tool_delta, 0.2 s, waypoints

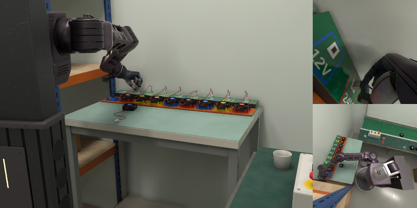R -93 341 1590, 55 83 -14, 47 -16 87, 0, tips 13 35 88, 16 43 89, 5 37 56, -8 34 51, -17 33 46. Base. Camera 379, -1 25 97, 100 3 0

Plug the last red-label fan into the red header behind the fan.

R502499504502499498500t502509496i502489495m500500498r500500498l500500499 B500500500
